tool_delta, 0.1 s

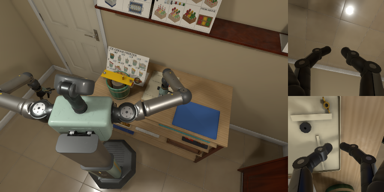R 197 1218 742, -3 100 -8, -31 -9 -95, 13, tips 0 -16 145, 23 103 129, 0 15 147, -23 103 129. L -848 1274 752, -1 100 1, -16 1 -99, 19, tips 0 19 145, 23 -102 129, 0 -17 147, -23 -103 129. Base. Camera 1327, 2 85 53, 100 -3 0

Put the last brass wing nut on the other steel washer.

R544491526501501493501t500500500i500500500m500500500r500500500 L500500500500500500501t500500500i500500501m500500500r500499499 B500500500
